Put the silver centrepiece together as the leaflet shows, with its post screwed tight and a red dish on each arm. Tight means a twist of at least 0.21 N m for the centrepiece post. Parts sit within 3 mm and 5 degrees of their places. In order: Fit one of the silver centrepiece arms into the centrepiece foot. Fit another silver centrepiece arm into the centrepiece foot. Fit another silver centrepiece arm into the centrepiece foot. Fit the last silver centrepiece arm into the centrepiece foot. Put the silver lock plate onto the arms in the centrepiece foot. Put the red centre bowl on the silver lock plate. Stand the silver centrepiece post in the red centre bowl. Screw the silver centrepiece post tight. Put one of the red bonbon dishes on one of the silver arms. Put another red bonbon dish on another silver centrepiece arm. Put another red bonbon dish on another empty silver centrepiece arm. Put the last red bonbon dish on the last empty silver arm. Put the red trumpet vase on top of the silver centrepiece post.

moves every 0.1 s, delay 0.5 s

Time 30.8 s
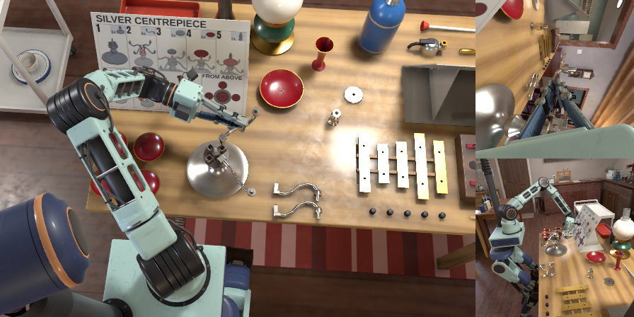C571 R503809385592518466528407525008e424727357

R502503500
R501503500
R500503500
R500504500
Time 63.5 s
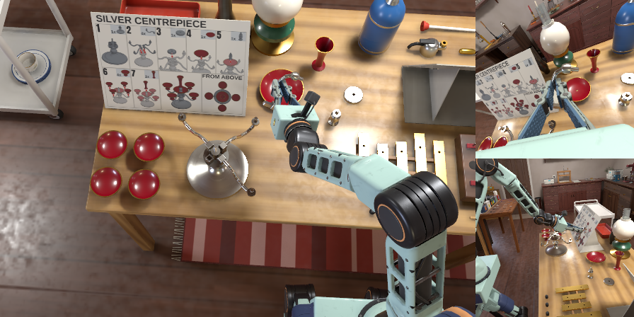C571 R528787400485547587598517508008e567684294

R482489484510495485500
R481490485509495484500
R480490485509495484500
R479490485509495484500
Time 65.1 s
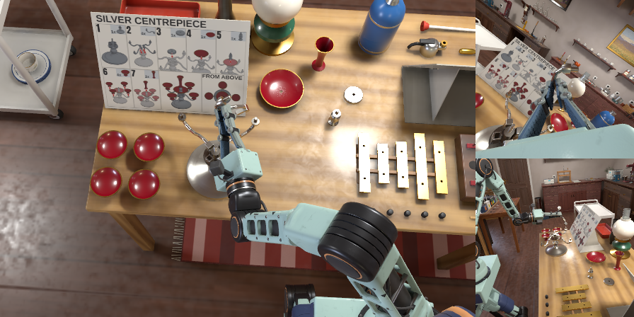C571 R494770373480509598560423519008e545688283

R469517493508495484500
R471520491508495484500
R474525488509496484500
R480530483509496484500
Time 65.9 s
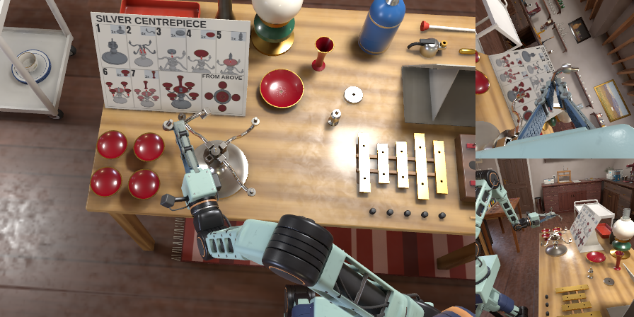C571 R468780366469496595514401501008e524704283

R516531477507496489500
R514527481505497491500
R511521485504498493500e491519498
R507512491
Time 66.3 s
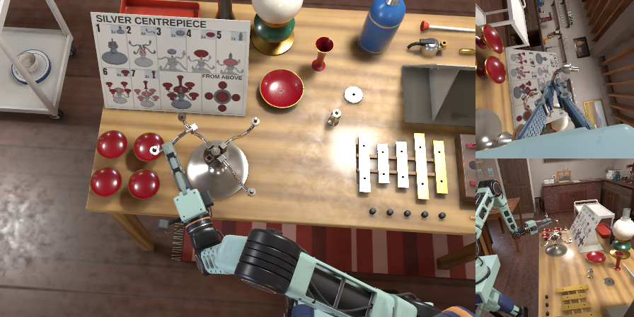C571 R462794357461492592490401488008e514716280

hold
hold
hold
R502500501497501499500
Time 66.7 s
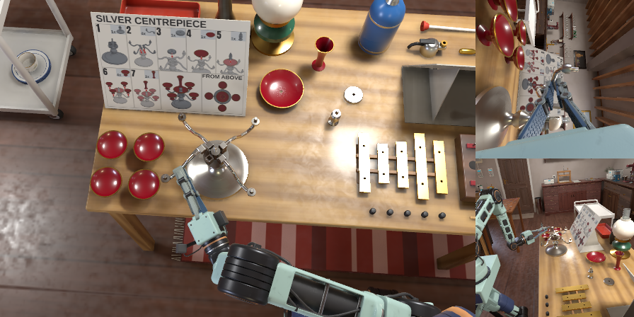C571 R469808348454490588475406477008e506727276

R505500502495501497500
R506501502496501498500
R505503502498501499500
R503504502
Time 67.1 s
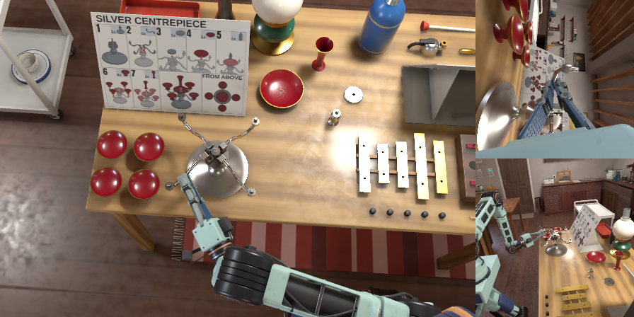C571 R471811345454490588472407475008e505730276

R501504502
R499503502
R499503501
R500503500
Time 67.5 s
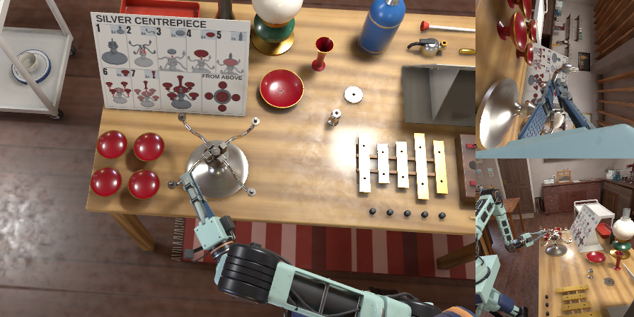C571 R472811346455496589469407480008e507727277

R500504499
hold
hold
hold
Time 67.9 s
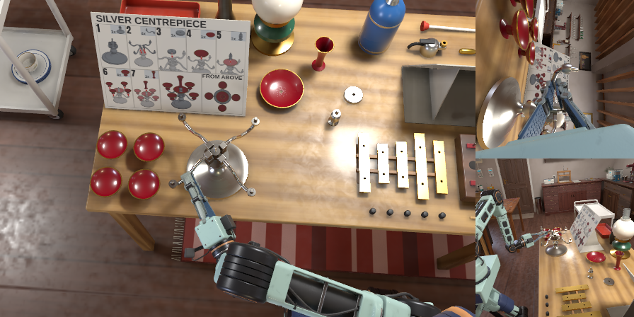C571 R473813347455496589469407480008e507728278

R500503500
R501507500
R501509500
R500508500
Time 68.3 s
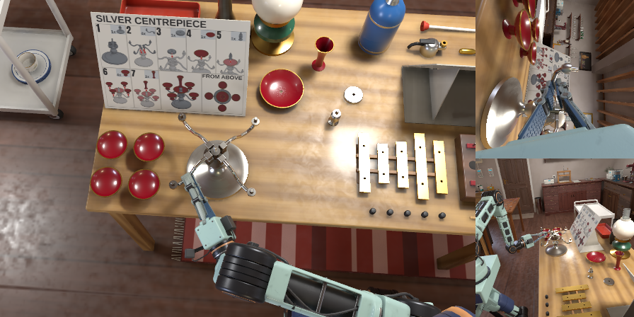C571 R473814347455496589469407480008e506729278

R500506499
R500504499
hold
R500502500499499500500
hold
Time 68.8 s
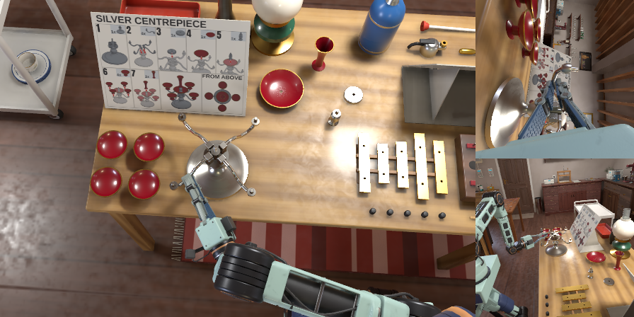C571 R473816347455496589469407480008e505732278

R500501500499500500500
R500502500499500500520
hold
hold
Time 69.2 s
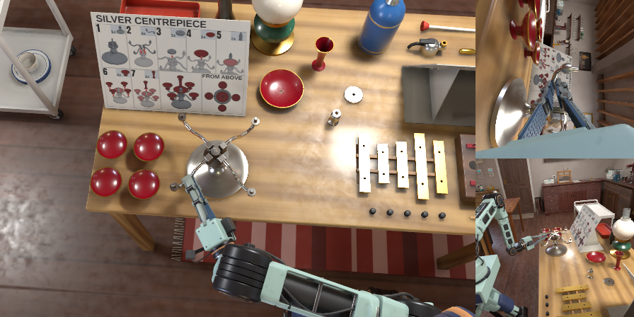C571 R473818347455496589469407480008e505734278

R500499500
R501499499
R503499494
R506498487
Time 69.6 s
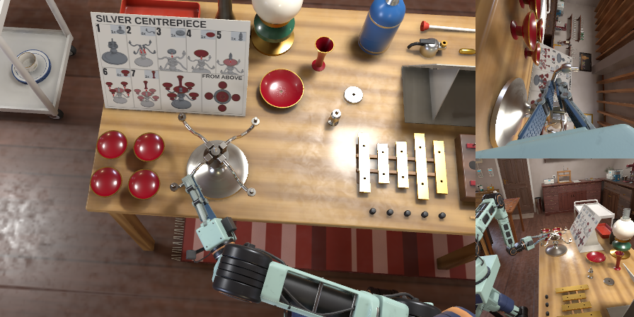C571 R473818347454496589469407480009e505733278

R509497482
R509497482
R506498489
hold
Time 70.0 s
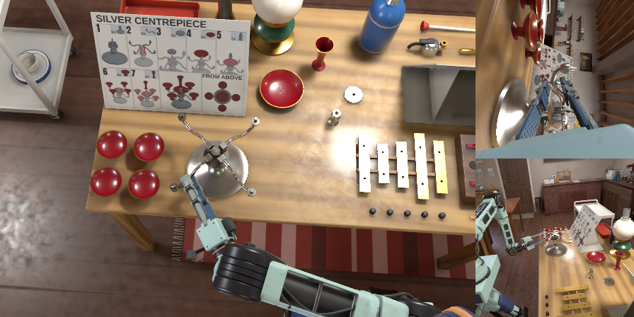C571 R473818347454497589469407480028e505733278

hold
hold
R502485498499504502540
R505469497497507504540
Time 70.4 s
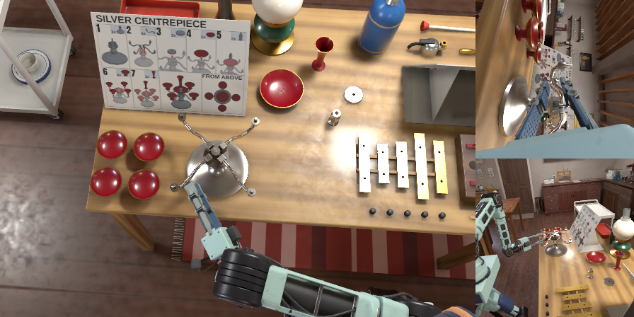C571 R476817340454497589469407480028e504732275

R507458496496509506540
R509452497495511508540
R515451502495513509529
R522454510495514511500
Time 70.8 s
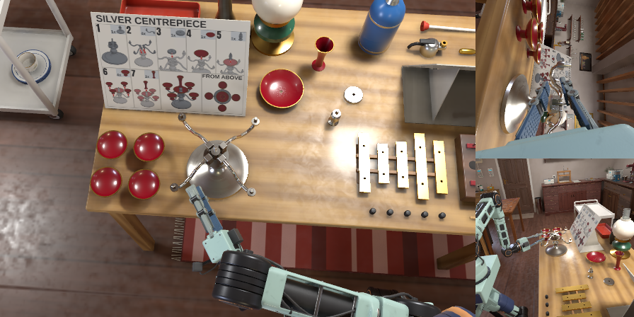C571 R477817339455497589469407481028e504732275

R529466520495514512500
R535478528495514512500
R537489532495513512500
R536496532495513513500
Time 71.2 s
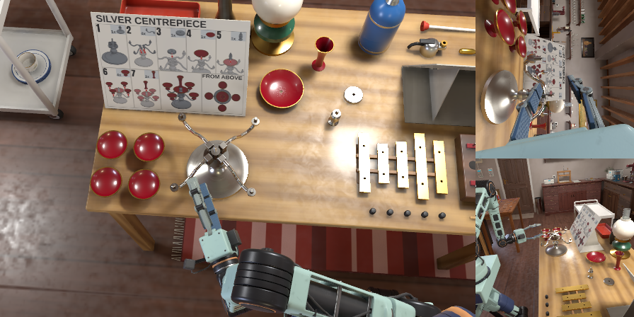C571 R481798338468499595476403491072e513714272

R535501533495513514500
R535503533495512514500
R534505531495511514500
R532505529495511514500
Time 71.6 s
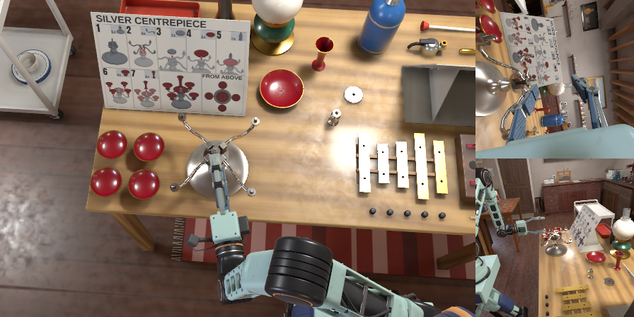C571 R494785347488504599493400503080e526699274

R532505528495511514500
R533506529495510515500
R533506527495509515500
R534506526494509516500
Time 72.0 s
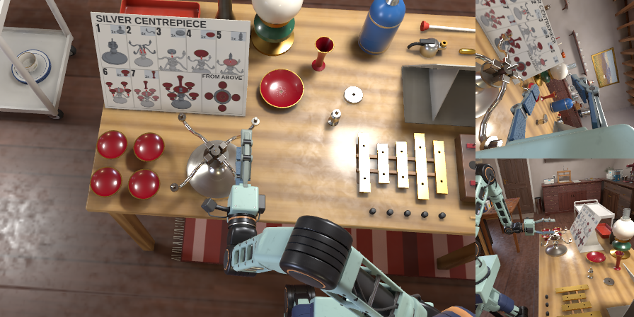C571 R509786361505511599515402510080e532696281

R534506525494509516500
R534507525494508516500
R534507524494507516500
R535507523493507516500
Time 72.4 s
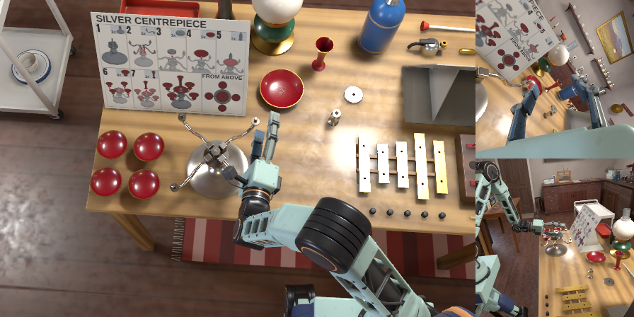C571 R523788374517520596538408513080e539694287

R535507522493507516500
R536507523493506516500
R538508522493506516500
R539509521492506516500
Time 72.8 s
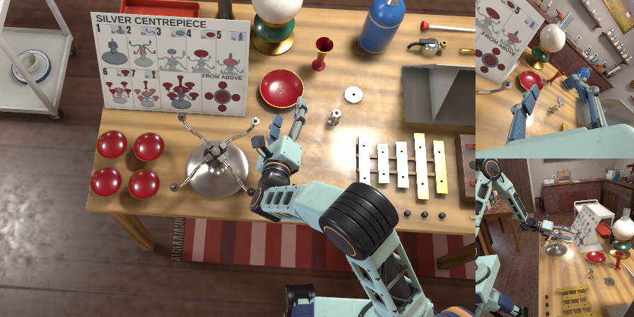C571 R538791385523534591561422514080e548690292

R539509521492505516500
R540510521492504517500
R541514521491504517500
R541517520491504516500
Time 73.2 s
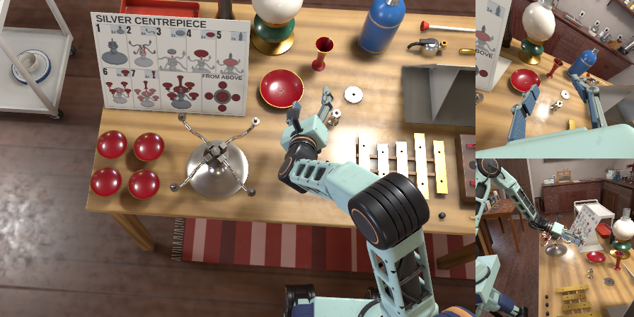C571 R553795395522548585579440514080e559687295

R540522519491504515500
R538527516491503515500
R529531512492502513500
R521533508494502511500
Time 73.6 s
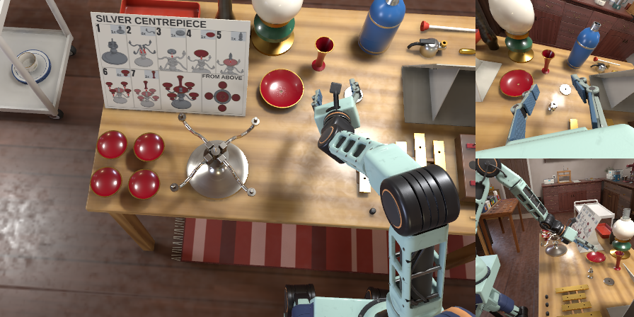C571 R569799405514562577592463513080e570686299

R513531505495501509500
R511527503496501507500
R506515502498500504500
hold
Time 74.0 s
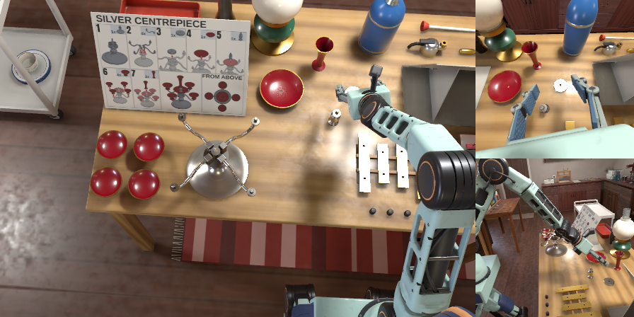C571 R586810413503574567599487511080e587690308

hold
hold
R498509506
R497519512501500500500
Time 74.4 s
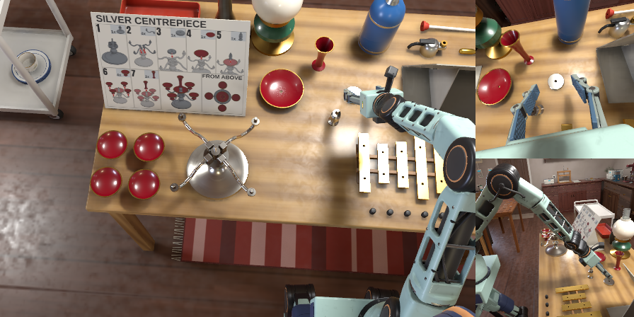C571 R591822415495579561600500510080e602699317

R497525515
R499525514
R498523511
R499521509
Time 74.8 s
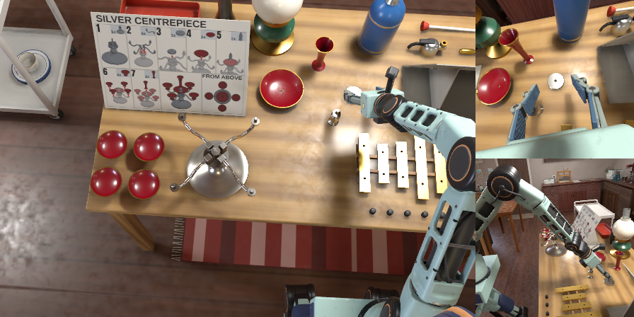C571 R591823416494579561600500510080e604700317

R500517508
R500514506
R499507503
hold
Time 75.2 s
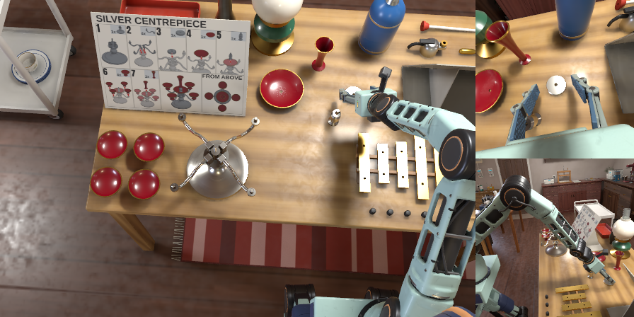C571 R590833422494579561599500510080e605708324

R500500500
R500501500500500500463
hold
hold
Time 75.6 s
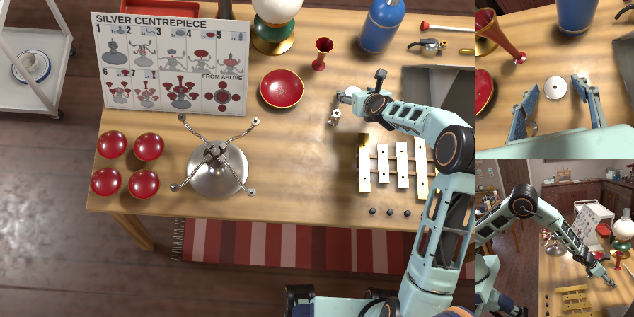C571 R590840425494579561599500510080e606715329

hold
hold
hold
hold
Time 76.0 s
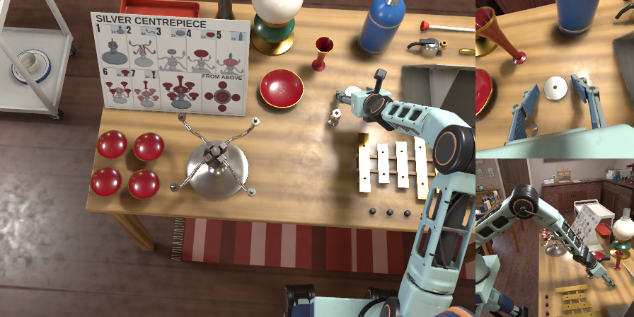C571 R590841425494579562600500510078e606716330

hold
R502485498499498500500
R501471496498497499500
R491462495497496499500
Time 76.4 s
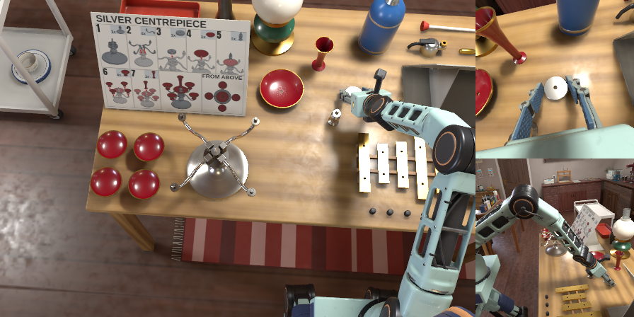C571 R590840425494579562599500510056e606716330

R478463495497495499500
R467465495496494498500
R458469494496493498500
R454473495496493498500
R454476495496493499500e459489488
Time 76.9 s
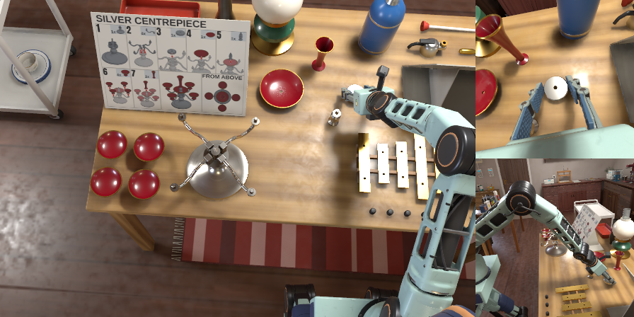C571 R590835424493579560599500512056e605711327

R452477495497492499500
R452478494498492499500
R452479492498492500500
R453480490498492500500
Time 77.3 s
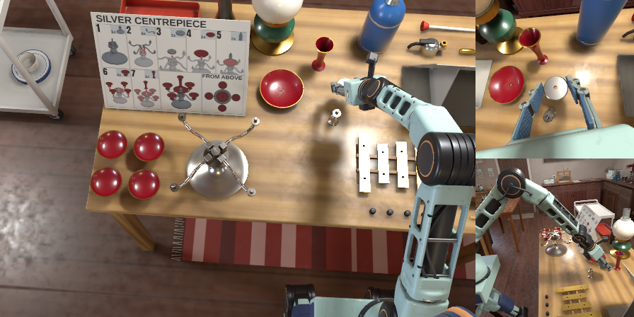C571 R577820421489583555598499522056e590701320

R454480487498491501500
R454480484499491501500
R455481481500491501500
R456482478500492501500
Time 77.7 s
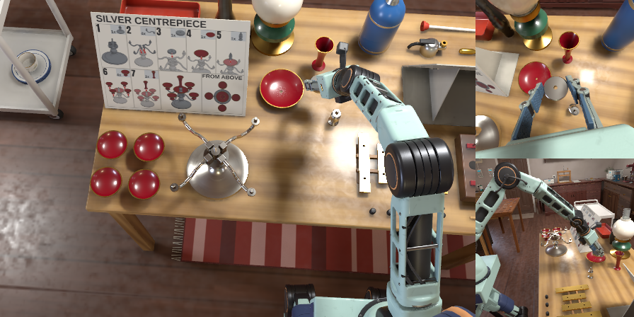C571 R556810419484585550594499533056e574697315

R458482474500492502500
R459483470501491502500
R462485467502492502500
R463486466502492503500
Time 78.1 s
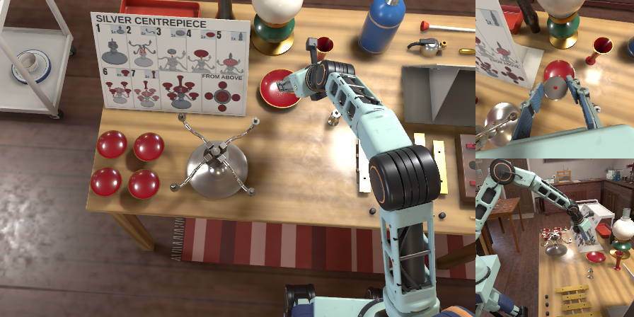C571 R536801413477586545589500545056e568693309

R463486463503492503500
R465487463503493502500
R467489462503494502500
R469492463502494502500
